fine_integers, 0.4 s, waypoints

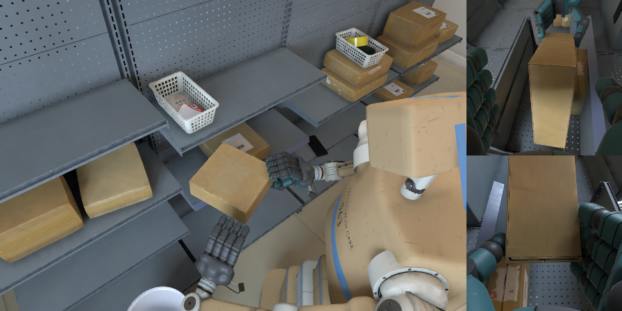R 284 -396 121, 97 26 5, -5 0 100, 82, tips 0 -57 180, 43 51 184, 14 51 184, -14 51 184, -43 51 184. L 396 -114 119, -34 -92 17, -6 -16 -99, 137, tips 0 82 180, 43 -80 184, 14 -80 184, -14 -80 184, -43 -80 184. Camera 345 425 1174, 8 -65 -76, -99 -14 2
28418,-39622,12120,10349,13646,14144,8243,0,-5687,17984,4273,5135,18357,1424,5139,18357,-1424,5143,18357,-4273,5129,18356,39589,-11413,11863,-3308,-18365,21832,13673,0,8247,18035,4273,-8006,18378,1424,-8006,18379,-1425,-8006,18379,-4273,-8006,18379

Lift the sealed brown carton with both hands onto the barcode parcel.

28324,-45651,12103,11024,12929,13484,6824,0,-3314,17708,4273,3989,18250,1424,4085,18260,-1424,4085,18260,-4273,3984,18249,39042,-8815,11908,-3299,-18347,21879,13787,0,8314,18028,4273,-8056,18368,1424,-8056,18368,-1424,-8056,18368,-4273,-8056,18368
